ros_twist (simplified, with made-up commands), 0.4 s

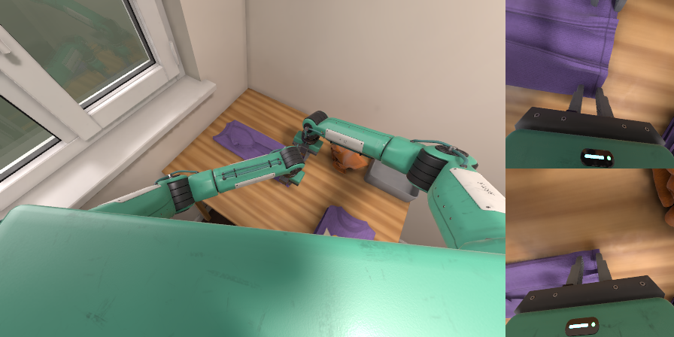R 634 -165 16, -4 2 -100, -47 -88 0, 25. L 504 -97 18, 14 -7 -99, -46 -89 0, 24. Base. Head 6 60. Camera 120 6 765, 50 5 -87, 10 -99 0

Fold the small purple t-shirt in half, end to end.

right_twist: {linear: {x: 0.005, y: 0.009, z: 0.002}, angular: {x: 0.00, y: 0.01, z: 0.00}}
right_gripper: {position: 0.016}
left_twist: {linear: {x: 0.005, y: 0.011, z: 0.000}, angular: {x: -0.01, y: 0.00, z: 0.00}}
left_gripper: {position: 0.016}
cmd_vel: {linear: {x: 0.000, y: 0.000}, angular: {z: 0.000}}
head: {pan: 0.00, tilt: 0.00}
